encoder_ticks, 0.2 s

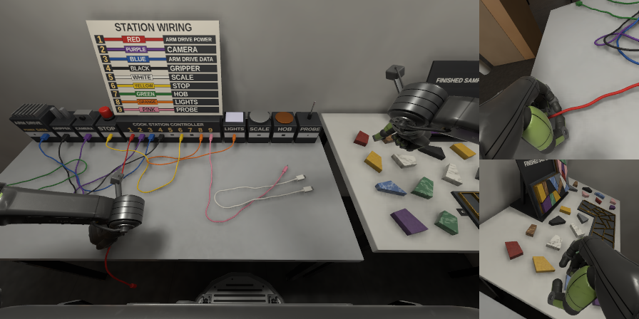R joints 107 69 -112 114 -126 93 -43, 483 -419 1025, 34 4 -94, 9 -100 0, 11, tips 17 28 106, 18 65 108, 7 43 74, -10 40 66, -22 39 59. L joints 81 60 -130 126 -133 96 18, 300 380 817, 27 11 -96, 39 -92 1, 0, tips 17 -35 107, 19 -55 108, 6 -44 74, -10 -40 66, -22 -39 60. Torso joints 451. Base. Head 0 51. Camera 98 0 1414, 62 0 -78, 0 -100 0
3268,2834,777,3344,610,3109,1554,11,17,28,106,18,65,108,7,43,74,-10,40,66,-22,39,59,2973,2733,574,3478,538,3139,2257,0,17,-35,107,19,-55,108,6,-44,74,-10,-40,66,-22,-39,60,451,0,0,2048,2049,2633

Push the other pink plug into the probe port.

3268,2834,777,3344,610,3109,1554,11,17,29,106,18,65,108,7,43,73,-10,40,66,-21,39,59,2973,2733,574,3478,538,3139,2258,0,18,-38,107,19,-50,108,6,-44,74,-10,-41,65,-21,-39,60,451,0,0,2048,2049,2633
